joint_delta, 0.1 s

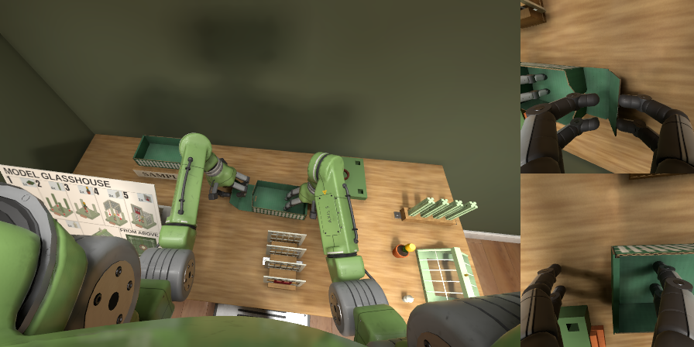R joints -14 -13 33 83 134 129 59, 428 -110 793, 0 1 -100, 3 100 1, 126, tips 18 -74 146, 18 74 147, -18 74 146, -18 -74 146. L joints 5 -26 62 61 63 -122 -52, 437 140 819, -1 -36 -93, 2 93 -36, 23, tips 18 21 128, 18 -18 129, -18 -18 129, -18 20 128. Torso joints 733. Base. Head 8 60. Camera 94 10 1563, 50 7 -87, 14 -99 0

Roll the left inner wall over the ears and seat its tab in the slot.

R484506492489481491518491t500500500i500496501m500501500r500500501 L483497507499505501516502t500499502i500498501m500498501r500500501 T499 B500500500 E500499
